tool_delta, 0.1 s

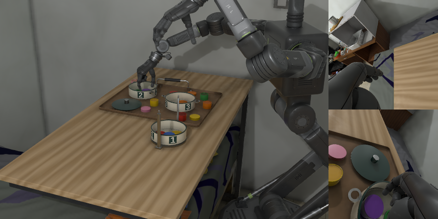R -90 770 2019, 1 100 1, -88 1 -48, 36, tips 15 12 124, 15 81 125, 6 44 72, -10 41 63, -22 40 56. L 38 339 1292, 0 100 0, 100 0 8, 96, tips 15 12 123, 21 -106 124, 4 -106 125, -13 -107 122, -28 -104 102. Base. Camera 832, 0 41 91, 100 -1 0

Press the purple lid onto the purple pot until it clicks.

R500500500500500500499t500502500i500498500m500500501r500500502l501499502 L500500500
